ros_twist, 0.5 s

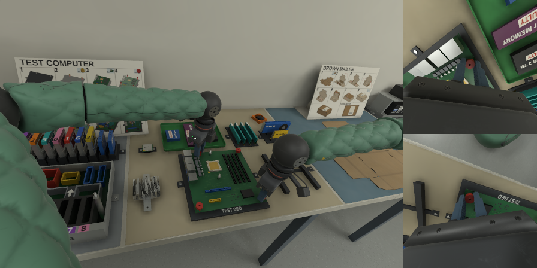R 494 -110 846, 0 0 -100, -52 85 0, 19. L 711 58 849, -1 0 -100, 70 -71 -1, 20. Base. Camera 208 247 1380, 72 -27 -64, -23 -96 14

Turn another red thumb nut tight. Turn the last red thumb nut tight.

right_twist: {linear: {x: 0.000, y: -0.001, z: 0.000}, angular: {x: -0.01, y: 0.00, z: -2.04}}
right_gripper: {position: 0.015}
left_twist: {linear: {x: -0.001, y: -0.001, z: 0.000}, angular: {x: 0.00, y: 0.00, z: -2.04}}
left_gripper: {position: 0.016}
cmd_vel: {linear: {x: 0.000, y: 0.000}, angular: {z: 0.000}}
